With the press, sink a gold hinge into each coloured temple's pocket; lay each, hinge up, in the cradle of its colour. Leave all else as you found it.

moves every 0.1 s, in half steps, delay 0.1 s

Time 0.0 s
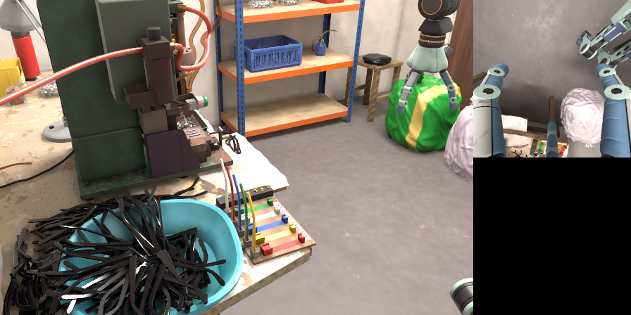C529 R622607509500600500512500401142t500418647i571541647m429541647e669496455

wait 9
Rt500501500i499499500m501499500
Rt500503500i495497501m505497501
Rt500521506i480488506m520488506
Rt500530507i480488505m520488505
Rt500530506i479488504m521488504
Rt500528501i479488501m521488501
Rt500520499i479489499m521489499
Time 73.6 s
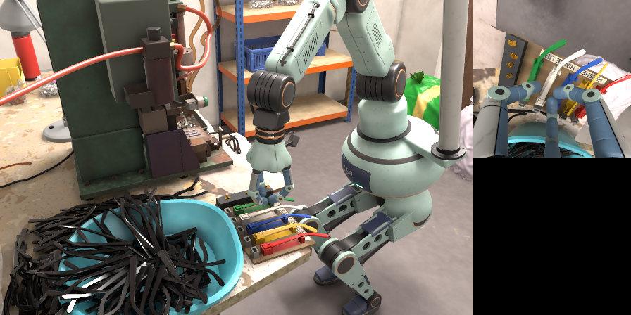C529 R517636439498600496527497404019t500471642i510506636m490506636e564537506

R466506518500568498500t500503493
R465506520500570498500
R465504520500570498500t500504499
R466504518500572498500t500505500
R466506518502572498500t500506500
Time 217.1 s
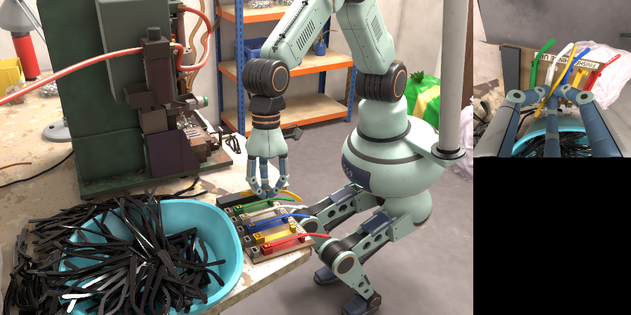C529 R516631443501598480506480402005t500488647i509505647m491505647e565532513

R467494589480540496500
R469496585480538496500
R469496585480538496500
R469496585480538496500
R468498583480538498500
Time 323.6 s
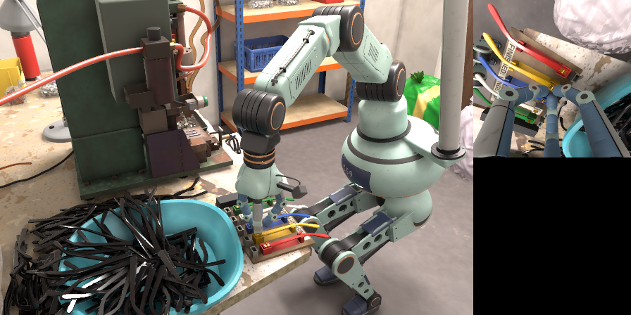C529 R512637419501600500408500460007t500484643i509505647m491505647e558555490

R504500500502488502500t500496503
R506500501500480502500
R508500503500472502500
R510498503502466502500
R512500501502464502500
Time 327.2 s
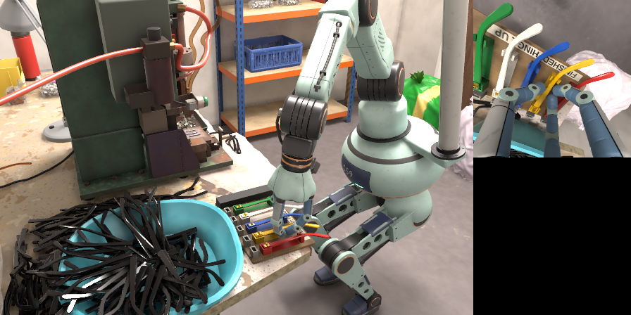C529 R526643422489599496539500408011t500479647i509505647m491505647e566543496

R502500502500500500500
hold
hold
hold
Rt500503500
hold
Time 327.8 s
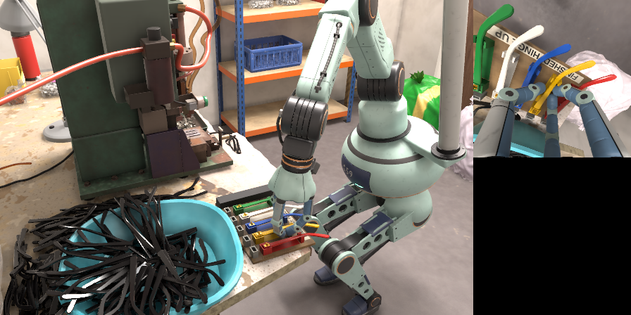C529 R526643423488599495539500408011t500479647i509505647m491505647e566542496

hold
Rt500503500
hold
Rt500503500
Rm501499500
Rt500503500m501498499
Rm501497499
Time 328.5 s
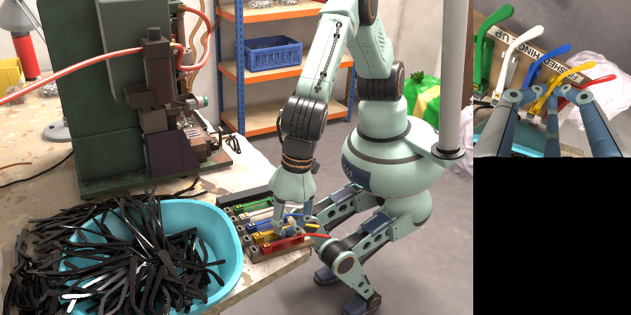C529 R526643423488599495539500408009t500483647i508505647m491506647e566542496

Rt500503499
Ri500498499m501497499
hold
R500500500
R500496500
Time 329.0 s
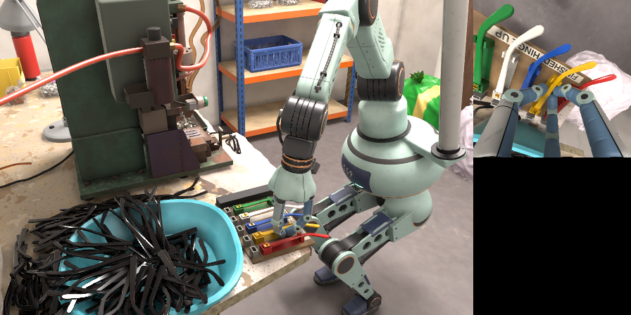C529 R526643423488599495539500408008t500484648i509505646m491505647e566542496

R502490500
R505478505
R508466513
R506464537
R498466562
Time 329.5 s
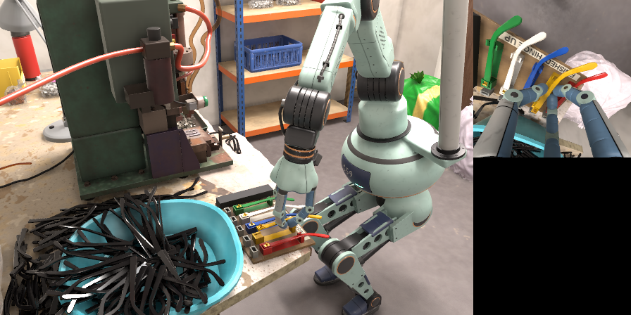C529 R527637425488599495539500408008t500484648i509505646m491505647e568540498

R486472585
R476478598
R473480605
R473480603
R473480605
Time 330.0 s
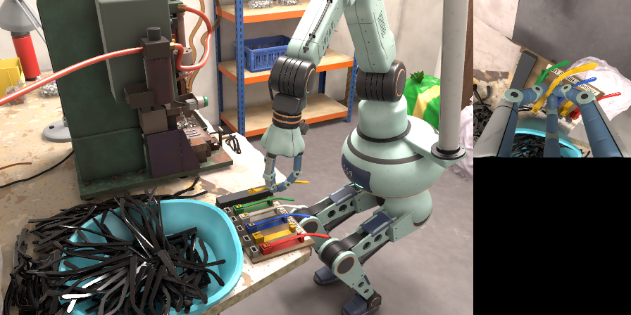C529 R522631450488599495539500408008t500484648i509505646m491505647e571528515

R473480605
R473480605502500502500
R473482603
R469486603
R463490600
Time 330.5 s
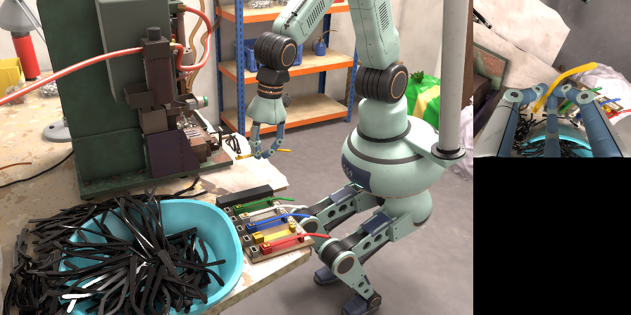C529 R515626478487599494540500408008t500484648i509505646m491505647e577520531

R457492604
R455496601
R454498599
R452500597
R451500591
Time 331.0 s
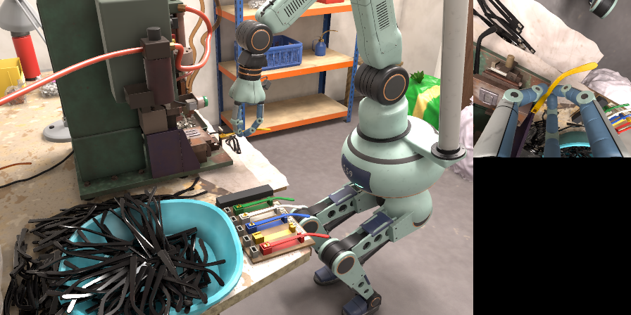C529 R503624506488599494540500408008t500484648i509505646m491505647e580518537

R446500580
R441500557
R437502537
R444506515
R456510501
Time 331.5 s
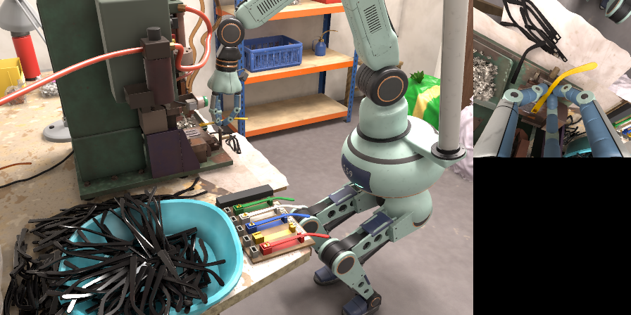C529 R487624522488599495540500408008t500484648i509505646m491505647e572521538

R470510496
R484506496
R494502497
R498502498
hold
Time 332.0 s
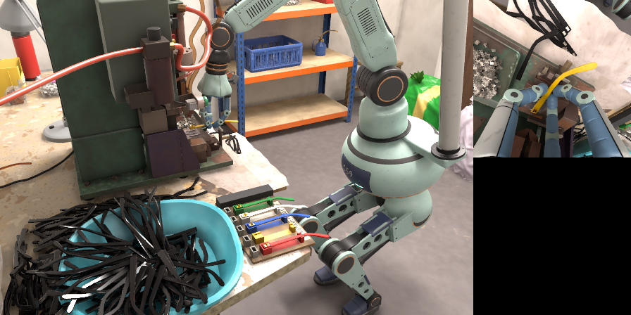C529 R482626521487599495539500408008t500484648i509505646m491505647e566524537

R500500500
R500500500
R497504496501500504500
R495510493503502506500
R495512491503504506500
R495512493
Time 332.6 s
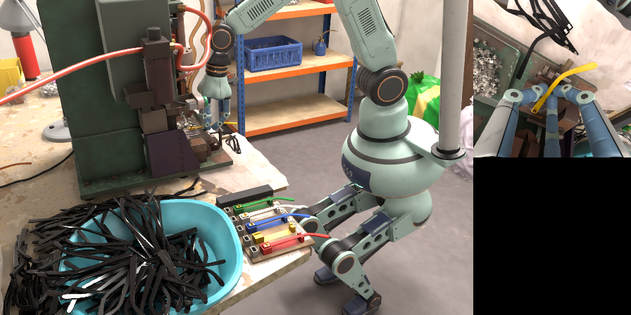C529 R481627521485599496539502408008t500484648i509505646m491505647e566524536

R495510495502500502500
R496508500
hold
hold
hold
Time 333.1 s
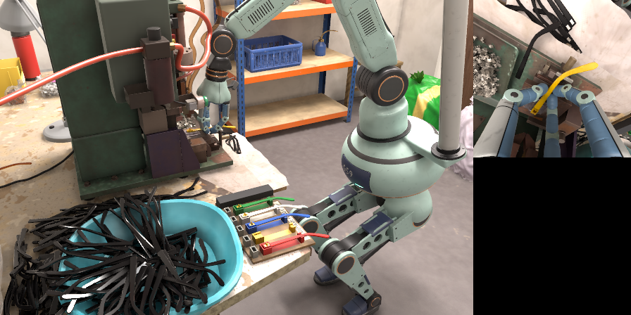C529 R480629520483598498538505408007t500484648i508505646m492505646e565525536

Rt500498500i500500501m499500501
Ri499499501
Rt500498500i499499500m498501501
Rt500498500m497501501
Rt500498500i500500499
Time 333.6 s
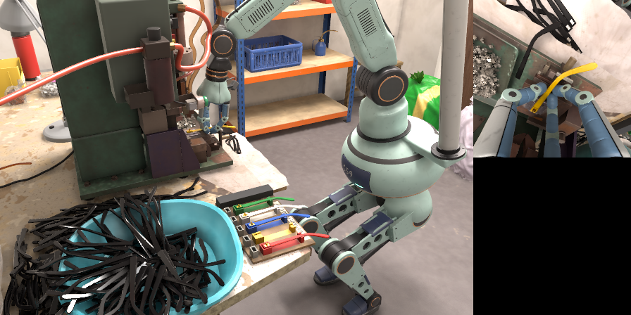C529 R480629520483598498538505408008t500481648i508505647m492505646e565525536

Rt500498500m497500501
Rt500498500
Rt500498500m497500501
Rt500498499
Rm496500501
Rt500499500m496501502
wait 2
R500500498
R500496496
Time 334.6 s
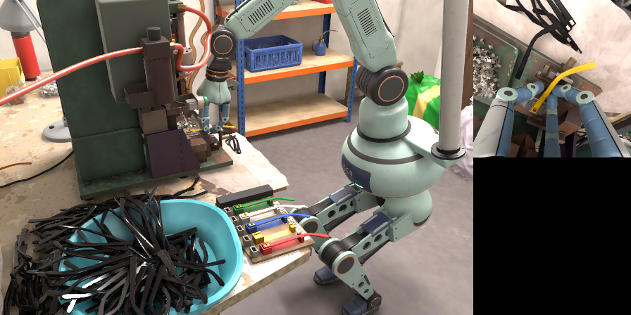C529 R480629520483599498538505408012t500476648i508505646m492505646e565525536

R504488499
R510480503m498502501
R524476515t500501499m501500499
R533480530m502500499
R519488555499500496500t500502499m502499499
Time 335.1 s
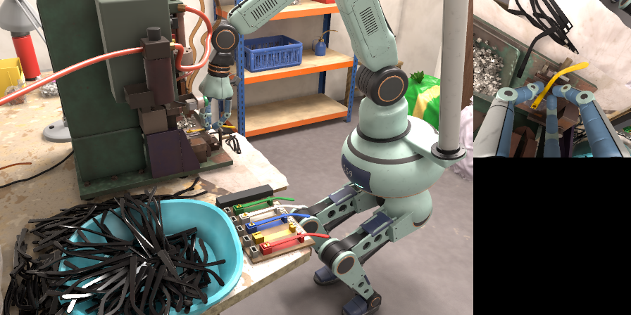C529 R483626521483599498538505408014t500477647i508505646m489506648e568523537

R497496576497498494500
R479502590495496493500
R468504595497496494500
R458506594
R449506590500500498500
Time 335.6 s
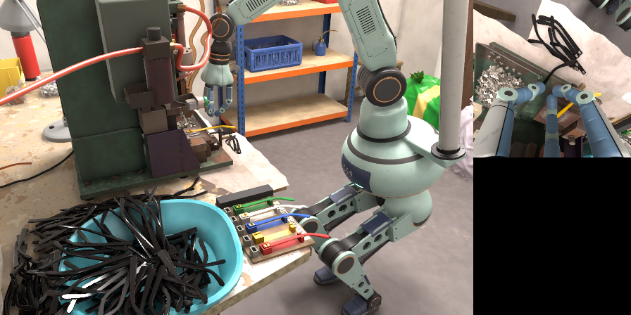C529 R481625541488599494540500408011t500478647i508505646m491505647e566523541

R443506590
R441508585
R434510577
R428514564
R422518547
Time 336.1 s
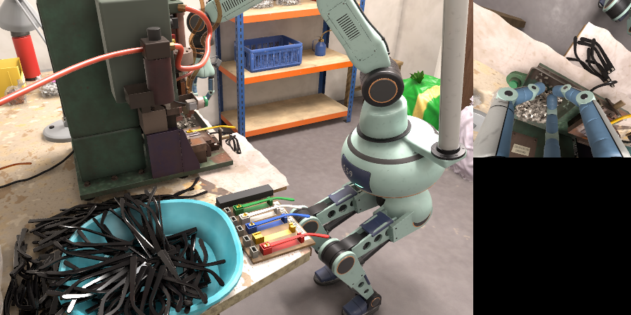C529 R466626564489599494540499409011t500479647i508505646m491505647e551532549

R417522534
R425528523
R438530516
R463530508
R484532500
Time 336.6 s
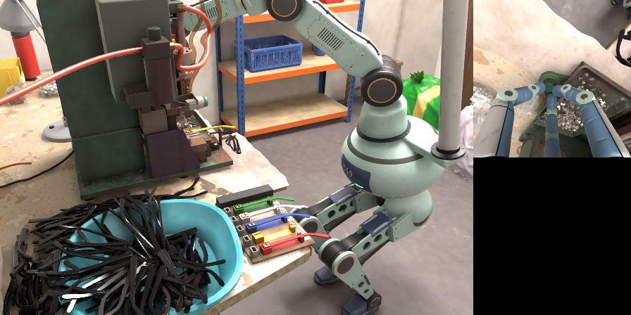C529 R446633573489599494540499409011t500479647i508505646m491505647e534549557

R496528498
R498524498
R500520500m501500500
R500518500
R500516500
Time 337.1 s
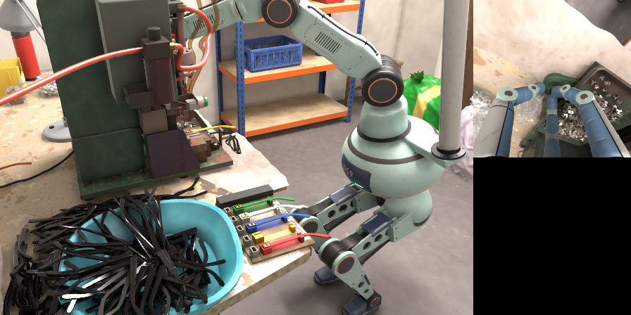C529 R444638573488599494540499408009t500479647i507503645m491505646e532552557

R500510500i501502501
R500496500
R500480500i501503501
R500474500
R500474500i501500501
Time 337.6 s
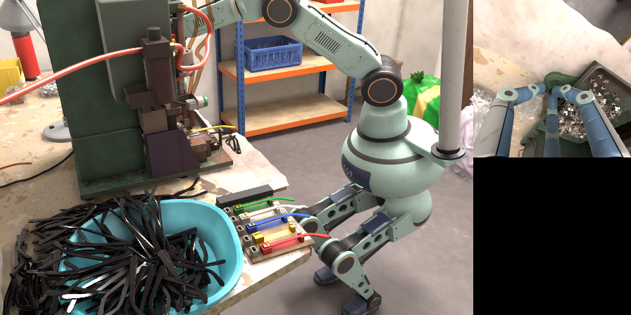C529 R444636573488599494540499408010t500479646i507505645m491505647e532552557

R502484500
hold
hold
hold
R512496497
R527490493
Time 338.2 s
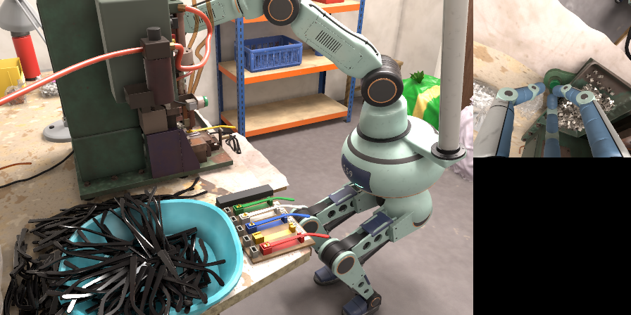C529 R444633573488599494540499408011t500479646i508505646m492505647e533551557

R550484486
R567480482
R576478473
R575480467
R566486454
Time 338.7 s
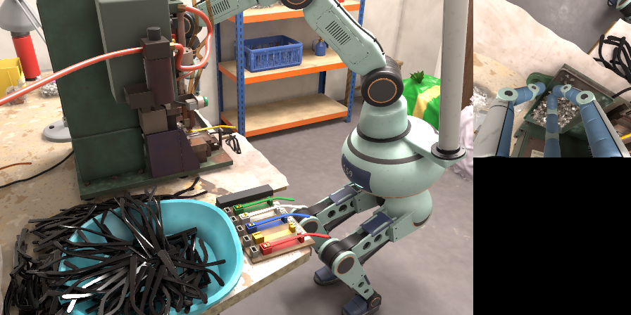C529 R458628569488599494540500408011t500479646i508505646m492505647e545538552

R560490439
R553492430
R549492427
R549494427
R547496427
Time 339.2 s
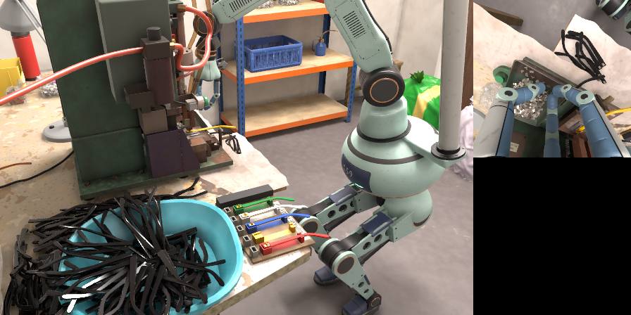C529 R474626553488599494540500408011t500479646i508505646m492505647e559527545

R541496428
R530496433
R520496438
R511498443
R509498447
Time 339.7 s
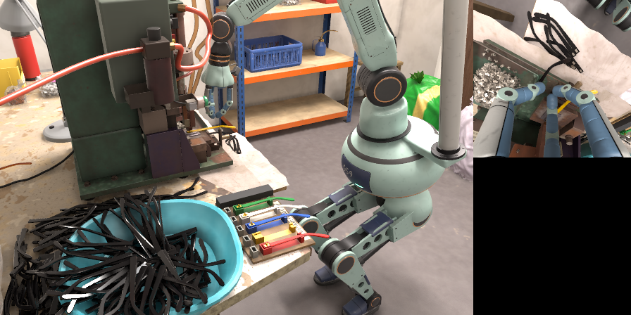C529 R484625534488599495540500408011t500479646i508505646m492505647e568523540

R506498448
R505498460
R503500474
R501500488
hold
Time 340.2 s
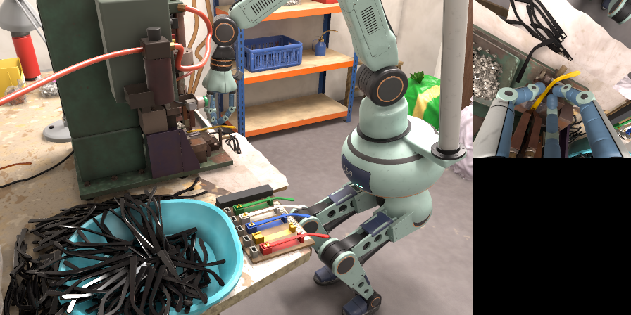C529 R485624523488599495540500408011t500479646i508505646m492505647e569523538

hold
hold
hold
hold
hold
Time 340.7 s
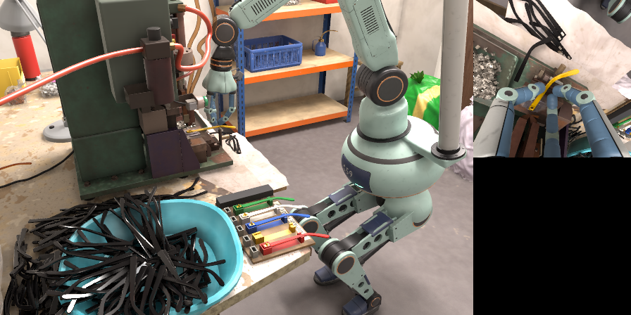C529 R485624522488599494540499408011t500479646i508505646m492505647e569523538

hold
hold
hold
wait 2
R487506494
R475512487
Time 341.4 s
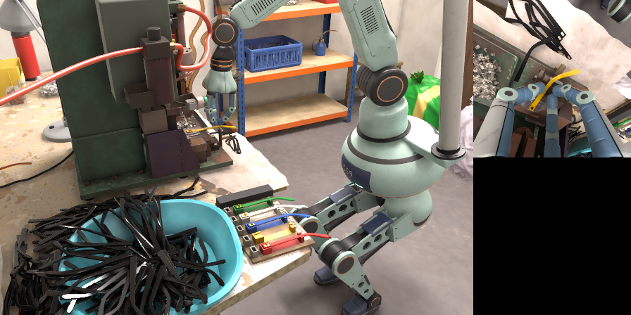C529 R485624522488599494540499408011t500479646i508505646m492505647e569523538

R475518487500502502500
R483520492
R490518497
R494514499
R496506501
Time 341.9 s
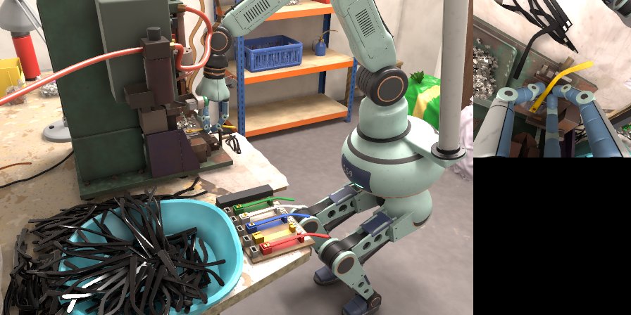C529 R480629520488599494539500408011t500479646i508505646m492505647e563526536

R498502502
Rm499500500
Rm498500500
Rm497500500
Rm497499500
Rt500502501m497500501
Rt500503500m498499501
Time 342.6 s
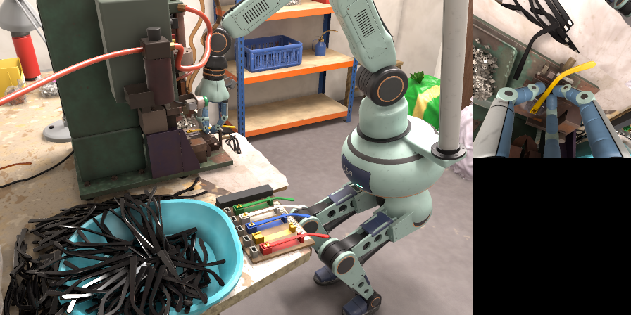C529 R480629520487599494539500408011t500479646i508505646m491504646e563526536

Rm500500501
Rt500503500m501500500
Rm502500500
Rt500503500m501501500
hold
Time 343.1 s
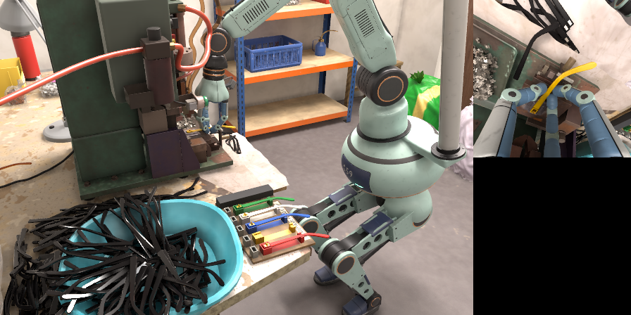C529 R480629520487599494539500408008t500482647i508505646m492505646e563526536

Rt500503500
Ri501500501m499499501
Ri501499501m498499501
Rm498498501
Ri500498499m497498500
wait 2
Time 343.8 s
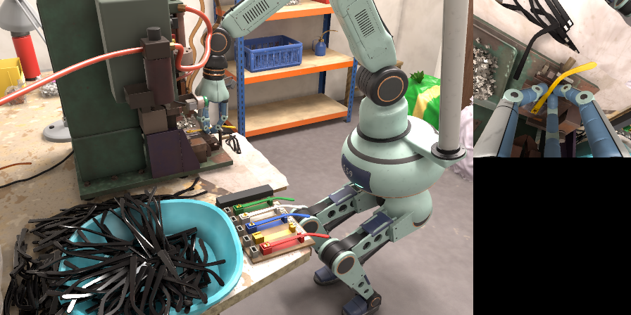C529 R480629520487599494539500408008t500483648i509505647m492505647e563526536

R500496502
R502492502
R509484505i500500501m501500500
R521480507
R541480509m502500500
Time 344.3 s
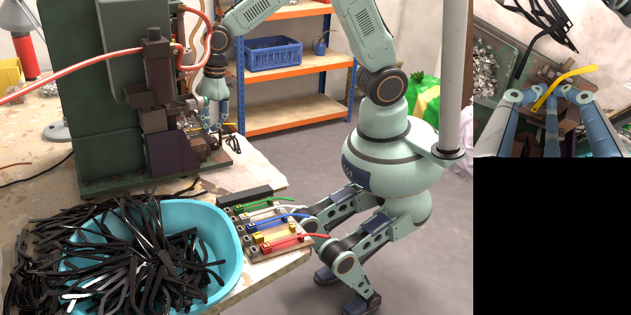C529 R481627520487599494539500408009t500483648i509505647m491505647e564525537

R558482503i499499499
R569488480i500498499m501498500
R572496452i501498499m500497499
R563502427
R555502410
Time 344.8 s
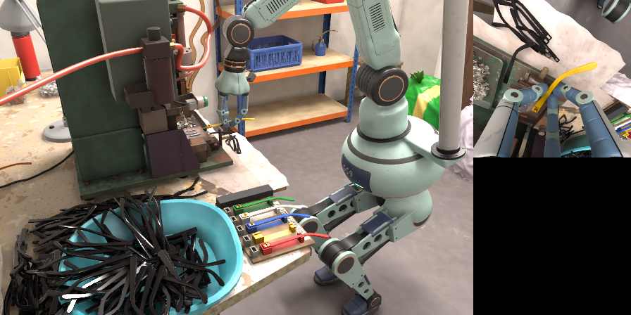C529 R496624517487599494539500408008t500483648i509505647m492505647e578519538

R548502401
R547502397
R545502397
R543504398
R539508394
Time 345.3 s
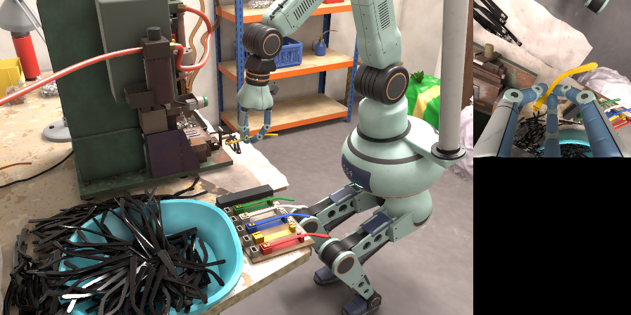C529 R510624491487599495539501408008t500483648i509505647m492505646e580519536

R535512395
R531514395
R527516393498500498500
R525518392
R527518393
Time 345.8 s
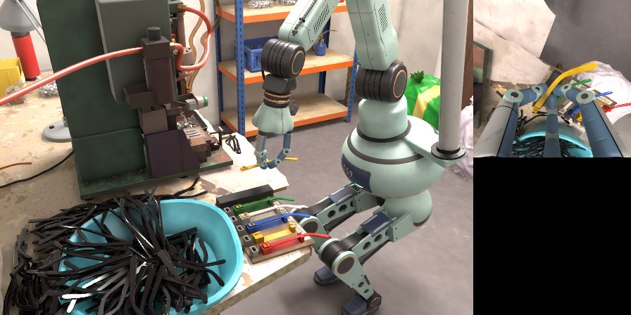C529 R519627462488599495539500408008t500483648i509505647m492505646e574523524

R527518393
R527518395
R524518400
R519522408
R506526432500500500500
